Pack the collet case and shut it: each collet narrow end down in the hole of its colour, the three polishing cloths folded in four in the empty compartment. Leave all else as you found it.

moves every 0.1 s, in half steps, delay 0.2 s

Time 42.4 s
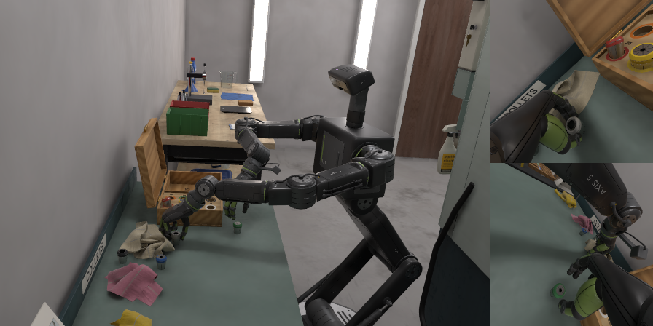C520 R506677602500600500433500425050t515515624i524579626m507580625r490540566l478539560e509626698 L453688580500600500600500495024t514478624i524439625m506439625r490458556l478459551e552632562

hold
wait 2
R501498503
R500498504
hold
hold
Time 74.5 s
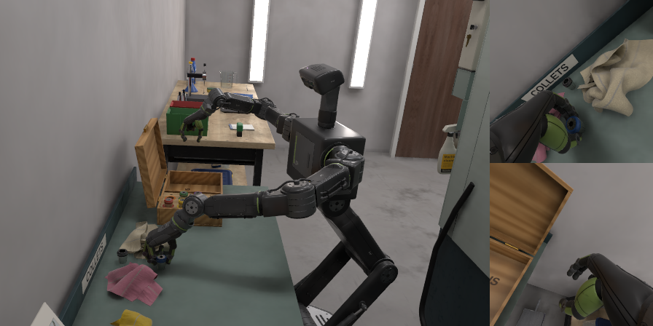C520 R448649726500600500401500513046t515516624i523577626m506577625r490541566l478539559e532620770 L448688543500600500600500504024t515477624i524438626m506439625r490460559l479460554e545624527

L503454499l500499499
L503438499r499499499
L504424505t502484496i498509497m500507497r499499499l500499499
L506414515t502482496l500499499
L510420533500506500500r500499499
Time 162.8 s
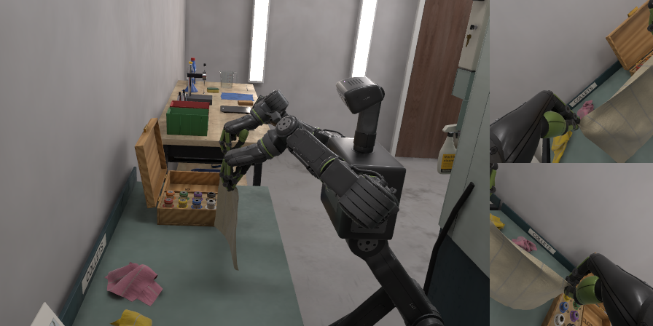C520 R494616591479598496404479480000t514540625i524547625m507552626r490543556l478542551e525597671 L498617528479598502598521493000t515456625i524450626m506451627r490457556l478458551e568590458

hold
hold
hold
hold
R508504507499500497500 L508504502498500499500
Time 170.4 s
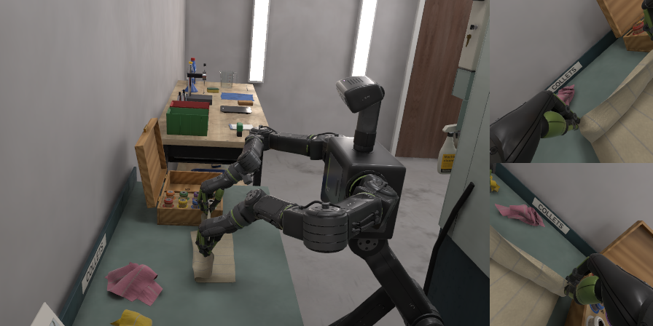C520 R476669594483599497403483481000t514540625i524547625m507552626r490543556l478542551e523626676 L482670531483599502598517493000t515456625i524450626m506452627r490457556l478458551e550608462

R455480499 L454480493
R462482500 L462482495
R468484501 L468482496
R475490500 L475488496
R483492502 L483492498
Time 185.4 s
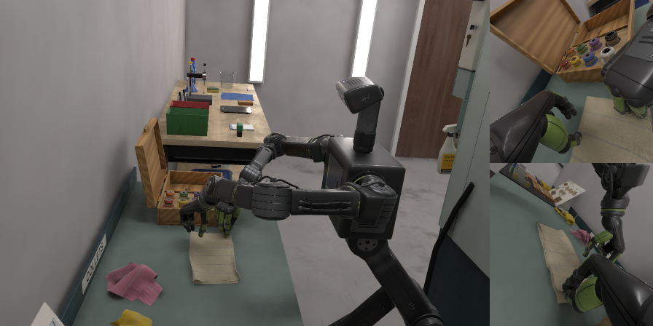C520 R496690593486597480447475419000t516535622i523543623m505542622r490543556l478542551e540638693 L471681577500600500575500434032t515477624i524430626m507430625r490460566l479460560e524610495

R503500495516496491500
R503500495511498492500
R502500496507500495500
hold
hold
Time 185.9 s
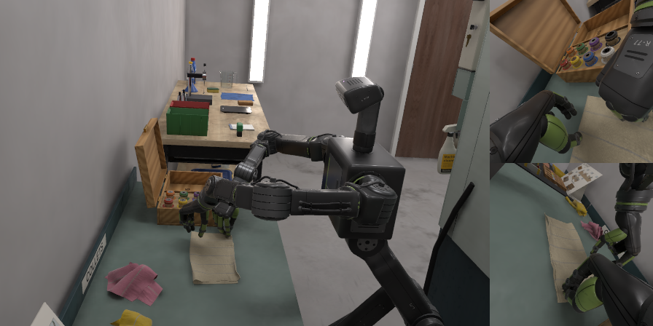C520 R496691592497600495448494415000t516536622i523543623m505542622r490543556l478542551e533634687 L471681577500600500575500434032t515477624i524430626m507430625r490460566l479460560e524610495

hold
R502500496503500499500t502522491i497492496m499494496r500500501l500500501
R502500492504500497500t501508497i500506501m501509500r500500503l501498502e487492486
R501500489506500497500t499490502i502524504m501521503r500498508l501498505
R499500490506500497500t499483503i501527502m500525503r500499506l501498507
Rt499481503i500520500m499520502r500499503l500499506
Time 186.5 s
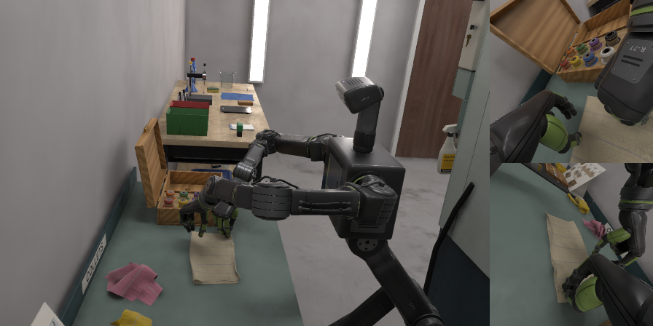C520 R496691591498600498448498415000t516538622i524548624m506547622r490542558l479540552e531633685 L471681577500600500575500434032t515477624i524430626m507430625r490460566l479460560e524611495

Rt500490501i499511499m500514501r500500502
Rt500497500m500507500r500500502l500500502
Ri500502500
Rr500500502
Rr500499501
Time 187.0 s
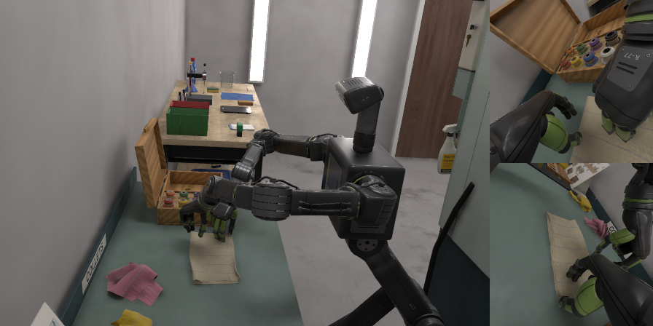C520 R496691590500600500448500415039t515520625i524573626m506574625r490541565l479539559e530632684 L471681577500600500575500434032t515477624i524430626m507430625r490460566l479460560e524610495

R502500496r500499501
R500504496
R500506496
R499506497
Rt500501500
hold
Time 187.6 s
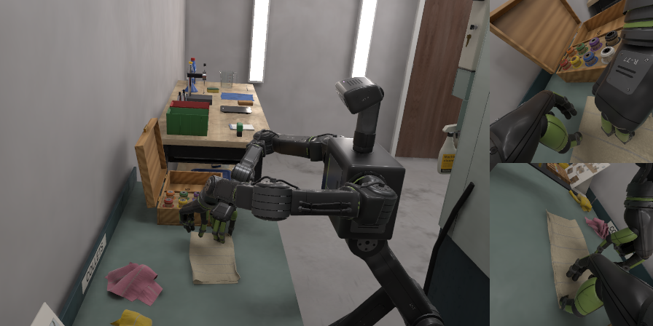C520 R495692590499600500448500415039t515520625i524573625m506574625r490540566l479539560e529633683 L471681577500600500575500434032t515477624i524430626m507430625r490460566l479460560e524610495

hold
Rt500506500i500495500m500496500
hold
Ri500495500m500496500
Rt500505500i500495500m500496500
R503504499t500505500i500495500m500496500
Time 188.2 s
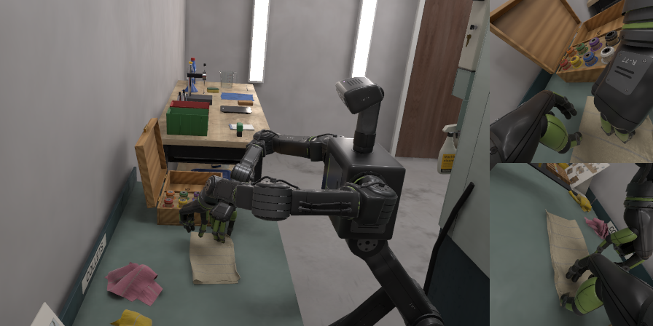C520 R495692590499600500448500415030t515525625i524569625m506570625r490540566l479539560e529633683 L471681577500600500575500434032t515477624i524430626m507430625r490460566l479460560e524611495

Rt500505500i500495500m500496500
Rt500505500i500494500m500496500
Rt500505500i500494500m500496500
Rt500506500i500494500m500496501
Rt500506499i499494499m500496500
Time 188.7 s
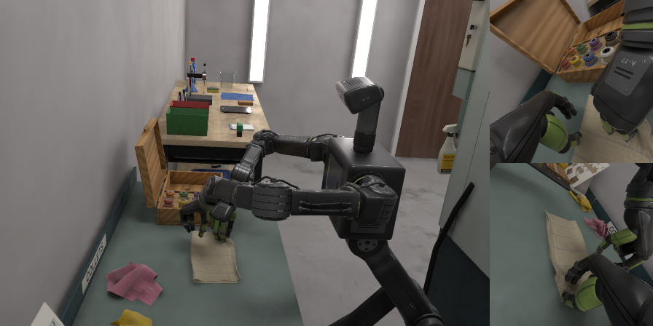C520 R495692589499600500448499415017t515531625i524562626m506564625r490540566l479539560e529633683 L471681577500600500575500434032t515477624i524430626m507430625r490460566l479460560e524611495

Rt500506500i499493500m500495500
Rt500506500i500494500m500495500
Ri500494500m500495500
Rt501507500i500493499m500495500
Rt501508499i500493498m500495499
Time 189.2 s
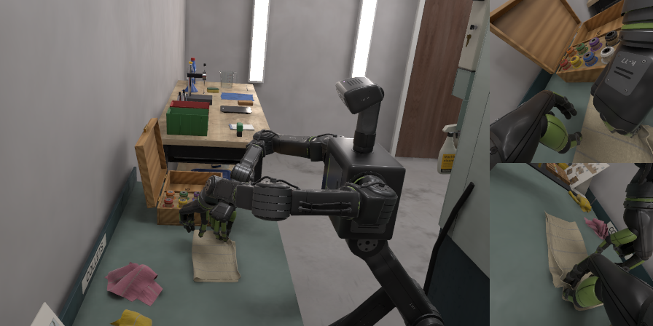C520 R495692589499600500448499415003t514537625i524554626m506556626r490540566l479539560e529633683 L471681577500600500575500434032t515477624i524430626m507430625r490460566l479460560e524611495

Rt501509499m500495500
Rt501503499i499497499m500494500
Rm500494499
Rt502513496i497495498m500495497
Rt503527490i496489496m499491494r500500497l500500498
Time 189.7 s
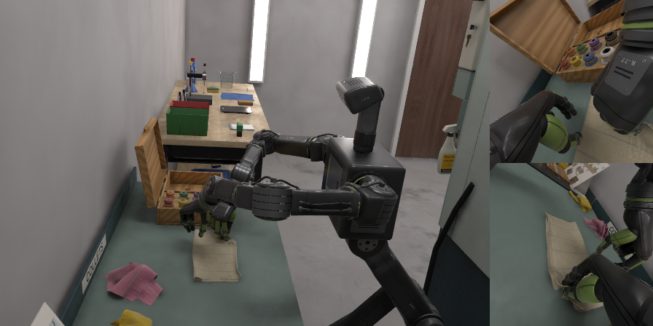C520 R495692589499600500448499415000t514538626i525551626m506551626r490540566l479539560e529633683 L471681577500600500575500434032t515477624i524430626m507430625r490460566l479460560e524611495

Rt505538483i495484493m498486491l501500497
Rt505537482i495483492m498484490r500500497
Ri496483492r500500497l501501497
R502504501i498482491r500500497
R500504500t506536482r500500497l500500498
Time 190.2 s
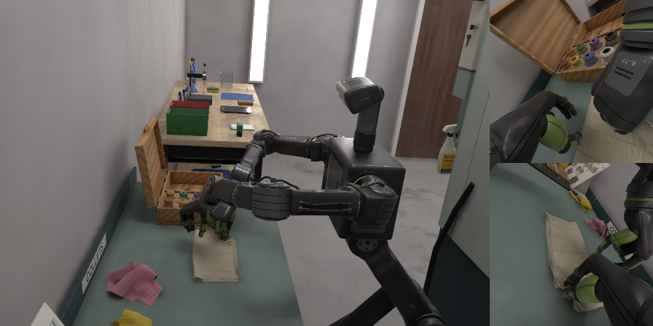C520 R495692589499600500448500415000t513541625i522551626m506553626r490540562l479539556e529633683 L471681577500600500575500434032t515477624i524430626m507430625r490460566l479460560e524611495

R501504498i496484492r500500497l500500498
R500504496l500500498
R500504496i495486493r500501498l500501498
R500504496i494488494r500501498l500501498
R499504497
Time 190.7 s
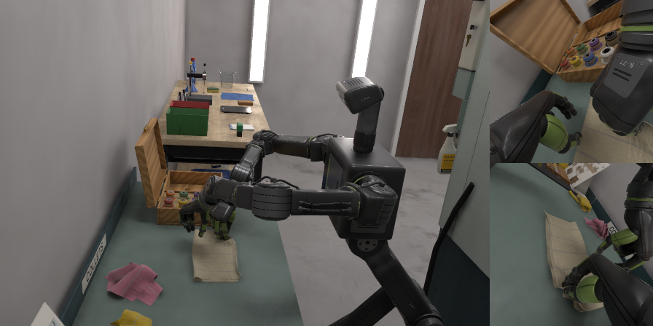C520 R495692589499600500448500415000t514541625i525546624m506553626r490540558l479540553e529633682 L471681577500600500575500434032t515477624i524430626m507430625r490460566l479460560e524611495

R499504497i494489495r499501499l500501499
R500504496l500501499
R500504496r499501499
Ri495488494r500502499
R501504498
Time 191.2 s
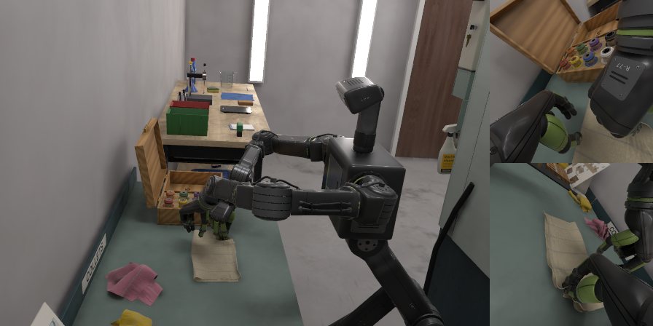C520 R494692588499600500448500415000t514541625i524546624m506553625r490542556l478542551e528633681 L471681577500600500575500434032t515477624i524430626m507430625r490460566l479460560e524611495

hold
Ri496486493
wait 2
Ri495487494
R504502500499500502500i495488494
R505496503494502503500
R504492505490502506500
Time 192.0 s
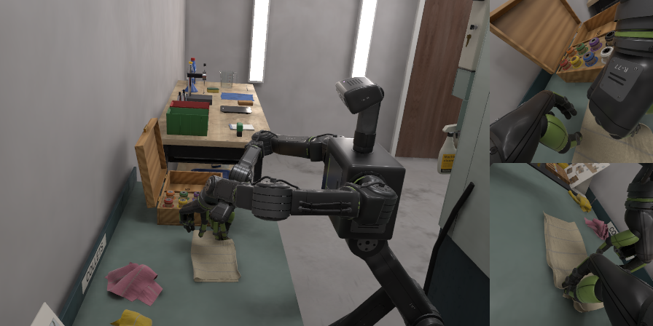C520 R494692588499600500448500415000t514541625i524546624m506553625r490543556l478542551e528633681 L471681577500600500575500434032t515477624i524430626m507430625r490460566l479460560e524611495

R506486506485504510500i496487494
R507486508482506513500t506536482
R509488509480506512500
R509490509480506512500
R507492508482506513500
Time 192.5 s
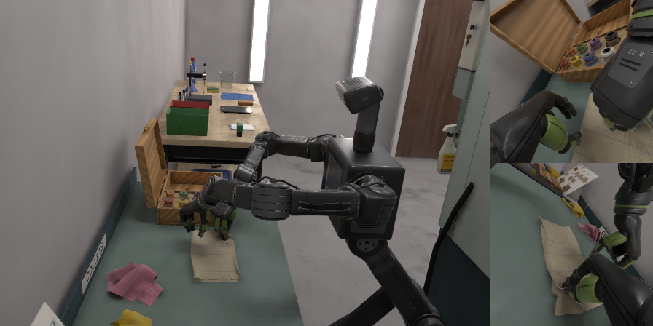C520 R494690589492599490446487417000t514541625i524546624m506553625r490543556l478542551e533636687 L471681577500600500575500434032t515477624i524430626m507430625r490460566l479460560e524610495

R507494508484504512500
R506494506486504508500
R505494503490504506500
hold
hold
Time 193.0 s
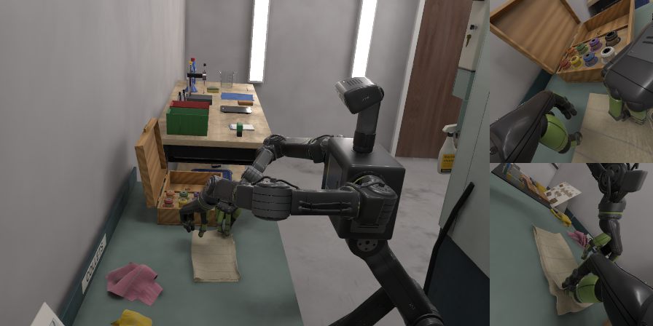C520 R495688591480594474444467424000t514541625i524546624m506553625r490543556l478542551e543641694 L471681577500600500575500434032t515477624i524430626m507430625r490460566l479460560e524611495

hold
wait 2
R505500503503500499500
R509502505506502497500
R511502506508502493500
R513502505508502493500
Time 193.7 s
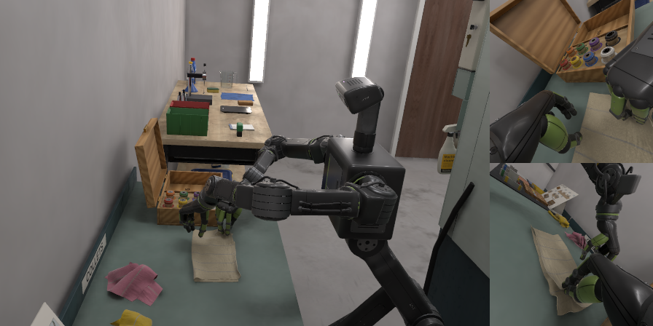C520 R496688591480595474444467424000t514541625i524546624m506553625r490543556l478542551e543641695 L471681577500600500575500434032t515477624i524430626m507430625r490460566l479460560e524611495

R514504508510502494500
R512504507510504494500
R509502505507502495500
R508500502505502496500
hold
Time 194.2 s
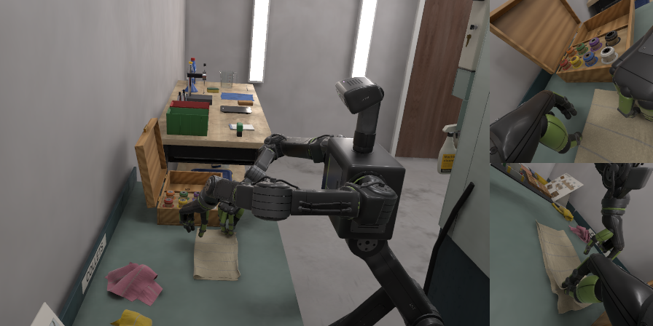C520 R499690594486597482440477423000t514541625i524546624m506553625r490543556l478542551e542639694 L471681577500600500575500434032t515477624i524430626m507430625r490460566l479460560e524611495

R504498500
hold
hold
R501498498
Rt505532485i496491495m499486492r500500501l500500501
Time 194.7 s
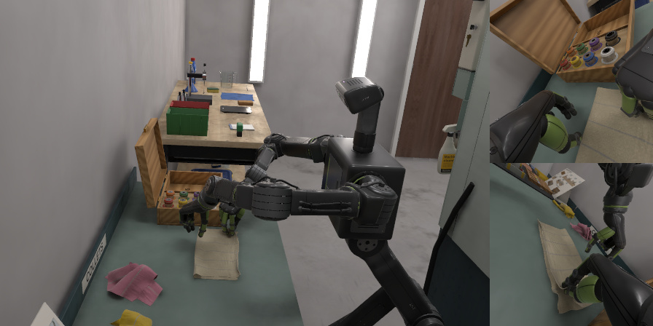C520 R500690594487598484439479424000t514541625i524546624m506553625r490543556l478542551e542639694 L471681577500600500575500434032t515477624i524430626m507430625r490460566l479460560e524611495

Rt503513494i499503500m500498497r500499502l501498502
Rt502491499i499516502m502512500r500498505l500499504
Rt502481500i499522501m503516500r500498508l500498505
Rt501477500i498519500m502515500l500499504
Rt500487500i499511499m500508500r500499505l500500502
Rt500496500i499503500m500502500r500500502l501500502
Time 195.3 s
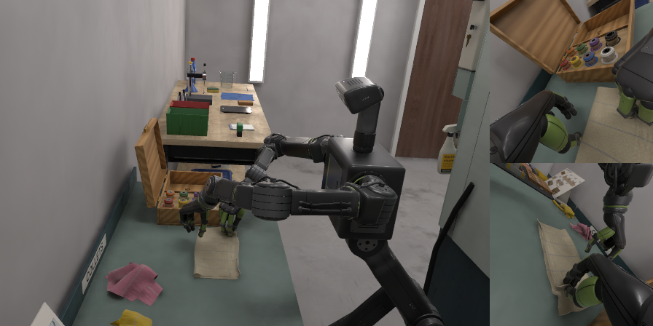C520 R500690594487598484439479424018t515532624i525563626m506565625r490541563l478540556e541639694 L471681577500600500575500434032t515477624i524430626m507430625r490460566l479460560e524611495

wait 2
Rl500500502
R504498500
R505498503
R510498507500502500500
R514498512500504500500 L501498498500498500500
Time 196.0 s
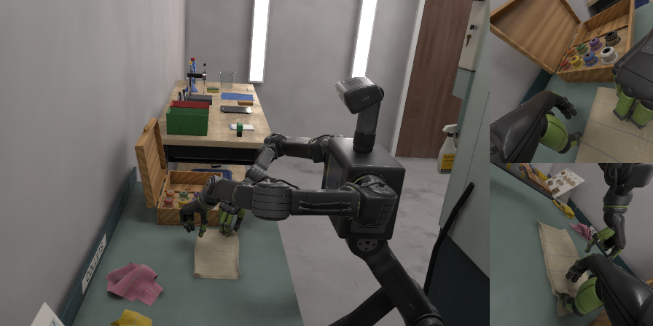C520 R500690594487598484439479424031t515524624i523569625m506570625r490541566l479539560e542639694 L471681577500600500575500434032t515477624i524430626m507430625r490460566l479460560e524611495

R517494514498508499500 L502498501500496500500
R516490516497510496500 L503498504502496501500
R517488514493514492500 L502500505502496501500
R516484513492518486500 L502500508500494500500
R515480515488520484500 L501500510499494502500
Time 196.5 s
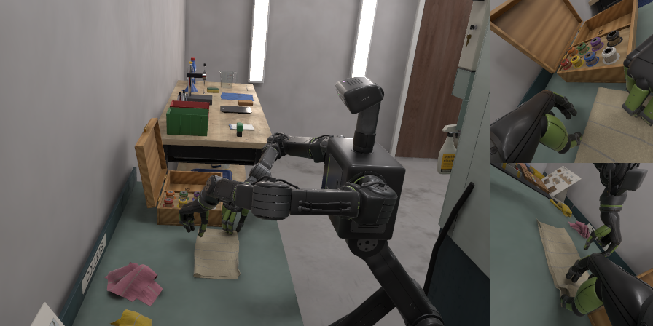C520 R503689598487598483435479427031t515524624i523569625m506570625r490541566l478539560e545639697 L471681577500600500576500436032t515477624i524430626m507430625r490460566l479460560e524610496

R514478517488520484500 L501500512499494502500
R513480518486520483500 L501502514501490498500
R510482519484520484500 L501502519502488496500
R506484522481520485500 L501504523502486496500
R503486524478518486500 L500504525501484498500
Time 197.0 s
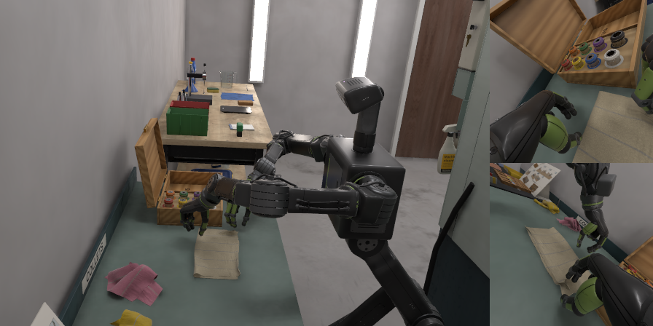C520 R507684603498596472418483445031t515524624i523569625m506570625r490541566l478539560e554636703 L471682581501600501581500442032t515477624i524430626m507430625r490460566l479460560e522611500

R502486526478518486500 L500504525502484496500
R500484525478520486500 L500504525502484496500
R501486523480518487500 L500506525502482496500
R500486525480518487500 L501506523502482496500
R500488525480518487500 L501504523502484496500
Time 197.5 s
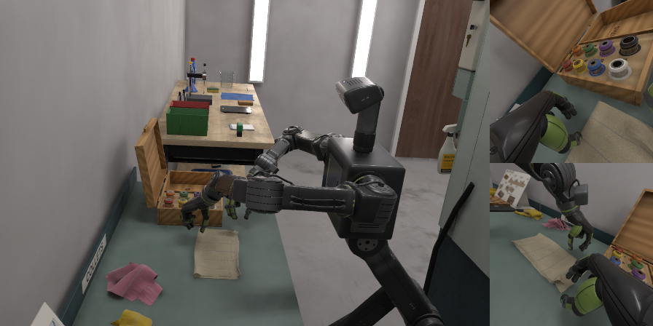C520 R507680609504588453408485464031t515524624i523569625m506570625r490541566l478539560e565632709 L471683589504600502589497455032t515477624i524430626m507430625r490460566l479460560e520612509

R502488522482516488500 L502504522502486496500
R502488517483514489500 L501504519502488496500
R501490514486512492500 L500502516502490496500
R502492513489510494500 L501500512501492498500
R502494508491508495500 L502500508501494498500
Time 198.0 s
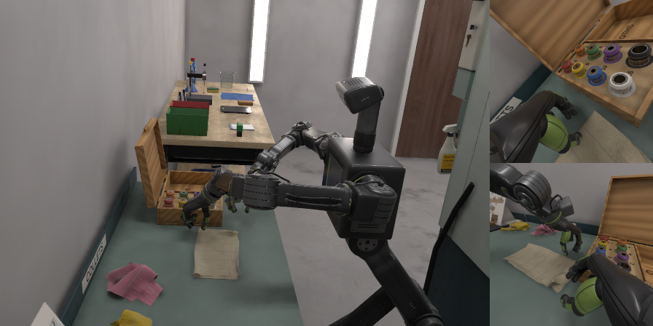C520 R507677615505578438402491481031t515524624i523569625m506570625r490541566l478539560e573629711 L471685595508600504594494467032t515477624i524430626m507430625r490460566l479460560e518614516

R503496504493504496500 L502500505500496500500
L502498501500498500500
R503498499
hold
hold
